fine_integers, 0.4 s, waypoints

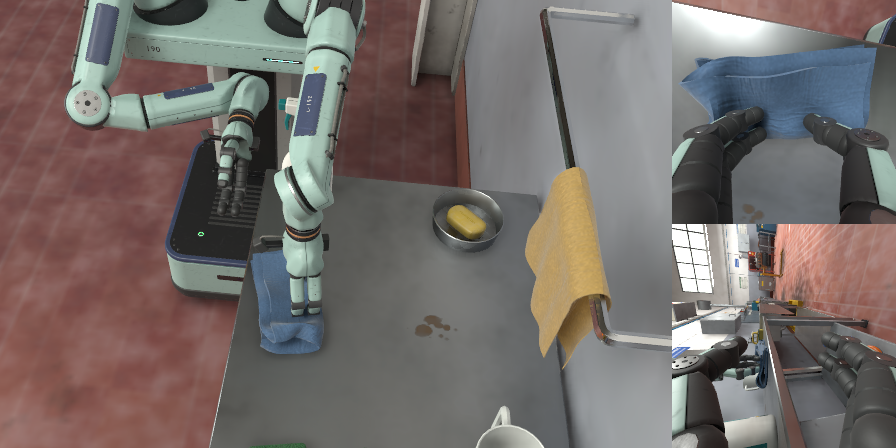R 536 56 876, 98 -1 -21, -21 0 -98, 96, tips 0 -60 177, 15 59 178, -15 59 178. L 796 250 917, 1 0 -100, -97 -24 -1, 50, tips 0 37 177, 15 -35 178, -15 -35 178. Camera 1563 322 2033, -64 -2 -77, -8 100 5
53567,5599,87575,-13571,13673,-11106,9642,0,-6036,17659,1517,5861,17797,-1517,5851,17801,79578,24971,91708,-24622,19361,-146,5001,0,3718,17682,1517,-3541,17837,-1517,-3524,17797

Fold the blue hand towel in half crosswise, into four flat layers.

53589,5624,87552,-13574,13675,-11108,9688,0,-6059,17658,1517,5837,17793,-1517,5871,17795,79723,27739,91362,-26791,16267,-66,5126,0,3742,17704,1517,-3688,17896,-1517,-3619,17798
